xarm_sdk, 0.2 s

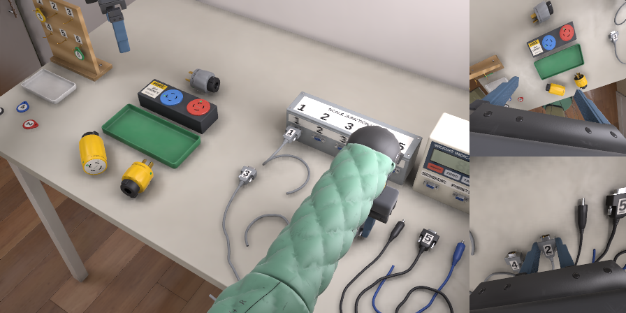R 987 -166 819, 0 0 -100, 60 -80 0, 31. L 669 296 1068, 0 0 -100, 0 -100 0, 110. Camera 608 -632 1659, 20 64 -74, 94 -35 -5
right.set_servo_cartesian([986.7, -165.6, 819.1, 179.8, 0.1, 37.0])
right.set_gripper_position(240)
left.set_servo_cartesian([668.6, 295.6, 1067.8, 180.0, 0.1, 0.0])
left.set_gripper_position(850)

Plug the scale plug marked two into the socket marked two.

right.set_servo_cartesian([973.0, -171.1, 833.3, 179.8, 0.1, 45.7])
right.set_gripper_position(0)
left.set_servo_cartesian([668.8, 295.5, 1067.7, 180.0, 0.1, 0.0])
